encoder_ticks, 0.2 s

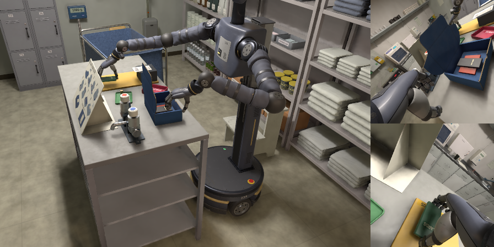R joints 62 40 -54 60 51 -57 20, 722 -371 911, 2 0 -100, 100 -7 2, 87, tips 15 -5 124, 21 96 125, 4 97 125, -12 97 121, -27 90 109. L joints 27 69 -22 119 77 -57 -1, 498 272 1006, 14 -11 -98, -78 59 -18, 52, tips 15 -13 124, 21 -80 126, 3 -81 125, -13 -81 122, -27 -83 109. Torso joints 708. Base. Camera 942 1464 1748, -32 -77 -55, -93 37 2
2751,2508,1437,2734,2634,1397,2272,87,15,-5,124,21,96,125,4,97,125,-12,97,121,-27,90,109,2352,2833,1802,3406,2929,1395,2038,52,15,-13,124,21,-80,126,3,-81,125,-13,-81,122,-27,-83,109,708,0,0,2048

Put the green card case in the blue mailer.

2763,2513,1431,2738,2642,1387,2273,72,15,15,126,21,85,126,4,92,125,-12,94,121,-27,93,107,2355,2831,1801,3405,2929,1392,2038,52,15,-13,124,21,-80,126,4,-81,125,-13,-81,122,-27,-83,109,707,0,0,2048
